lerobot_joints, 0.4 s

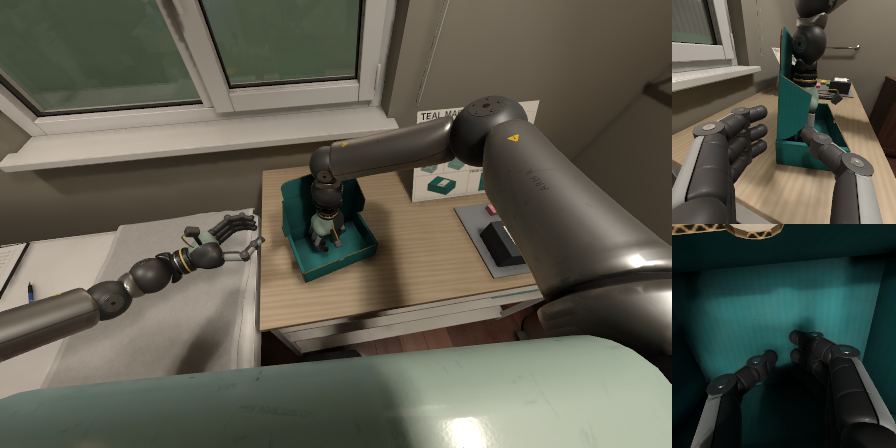R joints 90 8 -116 85 -63 3 59, 512 -13 21, 0 2 -100, -32 95 2, 14, tips 0 -17 145, 23 15 147, 0 15 146, -23 15 146. L joints 34 77 -82 113 17 30 141, 471 178 157, 46 -88 -8, -89 -46 -7, 38, tips 0 29 145, 23 -28 147, 0 -27 146, -23 -27 147. Torso joints 734. Base. Head -5 55. Camera 123 -4 670, 57 -5 -82, -9 -100 0
{"right_j1.pos": 90.0, "right_j2.pos": 8.4, "right_j3.pos": -116.2, "right_j4.pos": 85.2, "right_j5.pos": -62.5, "right_j6.pos": 2.6, "right_j7.pos": 58.7, "right_grip.pos": 11, "right_thumb_x.pos": 0.0, "right_thumb_y.pos": -16.6, "right_thumb_z.pos": 144.9, "right_index_x.pos": 23.0, "right_index_y.pos": 15.0, "right_index_z.pos": 146.7, "right_middle_x.pos": 0.0, "right_middle_y.pos": 15.0, "right_middle_z.pos": 146.5, "right_ring_x.pos": -23.0, "right_ring_y.pos": 14.5, "right_ring_z.pos": 146.4, "left_j1.pos": 34.5, "left_j2.pos": 77.0, "left_j3.pos": -82.0, "left_j4.pos": 113.5, "left_j5.pos": 17.4, "left_j6.pos": 29.9, "left_j7.pos": 140.7, "left_grip.pos": 30, "left_thumb_x.pos": 0.0, "left_thumb_y.pos": 29.1, "left_thumb_z.pos": 145.0, "left_index_x.pos": 23.0, "left_index_y.pos": -27.6, "left_index_z.pos": 146.8, "left_middle_x.pos": 0.0, "left_middle_y.pos": -26.9, "left_middle_z.pos": 146.3, "left_ring_x.pos": -23.0, "left_ring_y.pos": -27.1, "left_ring_z.pos": 146.8, "t1.pos": 733.8, "forward.pos": 0.0, "left.pos": 0.0, "turn_left.pos": 0.0, "pan.pos": -5.0, "tilt.pos": 55.1}

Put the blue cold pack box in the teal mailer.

{"right_j1.pos": 92.7, "right_j2.pos": 10.8, "right_j3.pos": -114.2, "right_j4.pos": 93.3, "right_j5.pos": -65.8, "right_j6.pos": 1.1, "right_j7.pos": 63.5, "right_grip.pos": 16, "right_thumb_x.pos": 0.0, "right_thumb_y.pos": -21.4, "right_thumb_z.pos": 147.0, "right_index_x.pos": 23.0, "right_index_y.pos": 14.4, "right_index_z.pos": 146.7, "right_middle_x.pos": 0.0, "right_middle_y.pos": 15.3, "right_middle_z.pos": 146.6, "right_ring_x.pos": -23.0, "right_ring_y.pos": 14.6, "right_ring_z.pos": 146.2, "left_j1.pos": 34.5, "left_j2.pos": 77.2, "left_j3.pos": -82.0, "left_j4.pos": 113.8, "left_j5.pos": 17.5, "left_j6.pos": 29.8, "left_j7.pos": 140.6, "left_grip.pos": 30, "left_thumb_x.pos": 0.0, "left_thumb_y.pos": 29.2, "left_thumb_z.pos": 145.1, "left_index_x.pos": 23.0, "left_index_y.pos": -27.8, "left_index_z.pos": 146.1, "left_middle_x.pos": 0.0, "left_middle_y.pos": -27.0, "left_middle_z.pos": 146.2, "left_ring_x.pos": -23.0, "left_ring_y.pos": -27.0, "left_ring_z.pos": 146.7, "t1.pos": 733.4, "forward.pos": -0.1, "left.pos": 0.0, "turn_left.pos": 0.0, "pan.pos": -4.9, "tilt.pos": 55.0}
